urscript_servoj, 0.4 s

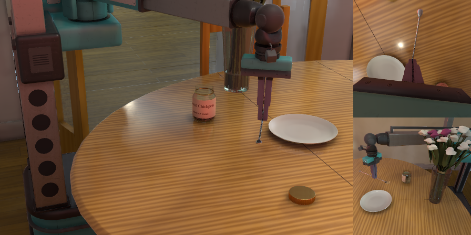R joints 68 92 360 -1 -91 53, 383 -816 100, -1 -1 -100, -86 51 0, 3. Torso joints 573. Camera -240 -1959 686, 28 86 -42, 95 -31 -1
servoj([1.1796, 1.5997, 0.360, -0.0114, -1.5935, 0.9257])
rq_move(250)
set_torso([0.573])

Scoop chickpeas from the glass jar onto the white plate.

servoj([1.1660, 1.5776, 0.368, -0.0345, -1.5481, 1.1770])
rq_move(255)
